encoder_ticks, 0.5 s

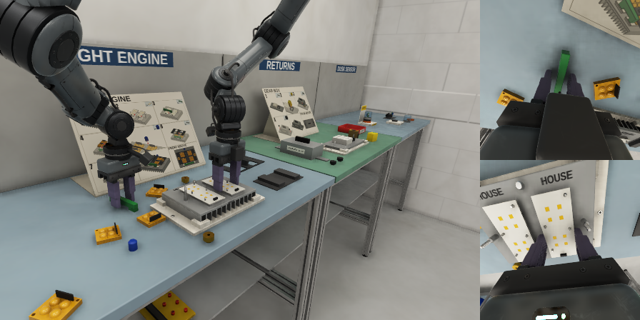R joints 45 16 -114 95 -54 -45 -17, 189 -43 61, -1 1 -100, 0 -100 -1, 55. L joints 18 26 -52 72 -52 -51 104, 364 175 19, 0 0 -100, 17 -99 0, 33. Torso joints 743. Base. Camera -316 488 381, 62 -72 -32, -74 -67 5
2561,2230,756,3124,1436,1536,1850,55,2251,2339,1460,2872,1459,1467,3237,33,743,0,0,2048

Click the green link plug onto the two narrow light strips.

2561,2232,757,3127,1437,1538,1849,70,2249,2341,1463,2879,1454,1464,3242,0,743,0,0,2048
